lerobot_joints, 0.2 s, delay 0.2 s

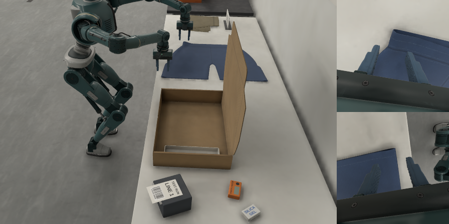R joints 100 48 -105 99 -86 82 -41, 477 -239 852, 0 -1 -100, -100 -1 0, 50. L joints 98 24 -107 61 103 -81 125, 593 185 857, 0 0 -100, 100 0 0, 50. Torso joints 298. Base. Camera 606 -1893 1811, -4 79 -61, 100 6 1
{"right_j1.pos": 99.5, "right_j2.pos": 48.5, "right_j3.pos": -105.1, "right_j4.pos": 98.9, "right_j5.pos": -85.5, "right_j6.pos": 81.7, "right_j7.pos": -41.0, "right_grip.pos": 45, "left_j1.pos": 97.7, "left_j2.pos": 24.3, "left_j3.pos": -107.3, "left_j4.pos": 61.2, "left_j5.pos": 103.1, "left_j6.pos": -81.3, "left_j7.pos": 125.1, "left_grip.pos": 45, "t1.pos": 298.0, "forward.pos": 0.0, "left.pos": 0.0, "turn_left.pos": 0.0}

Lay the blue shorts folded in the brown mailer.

{"right_j1.pos": 96.3, "right_j2.pos": 48.2, "right_j3.pos": -106.3, "right_j4.pos": 98.6, "right_j5.pos": -88.2, "right_j6.pos": 78.4, "right_j7.pos": -40.8, "right_grip.pos": 45, "left_j1.pos": 95.4, "left_j2.pos": 23.5, "left_j3.pos": -109.3, "left_j4.pos": 60.1, "left_j5.pos": 102.7, "left_j6.pos": -77.3, "left_j7.pos": 124.6, "left_grip.pos": 45, "t1.pos": 297.7, "forward.pos": 0.0, "left.pos": 0.0, "turn_left.pos": 0.0}
